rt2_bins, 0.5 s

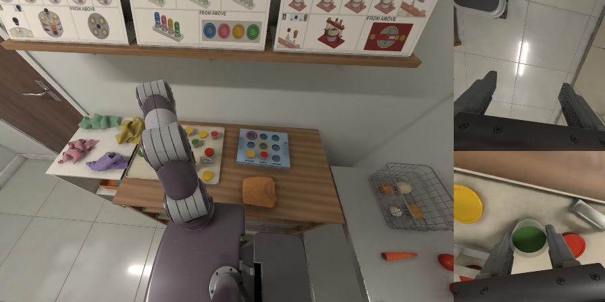R 181 -454 42, 0 -1 -100, 93 37 0, 49. L 322 432 191, 0 0 -100, 0 100 0, 94. Base. Head -86 57. Camera -54 -70 838, 4 -54 -84, -100 -7 0

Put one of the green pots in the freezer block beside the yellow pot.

0 128 128 146 129 128 128 141 128 128 128 128 128 128 0 128 128 128 128 128
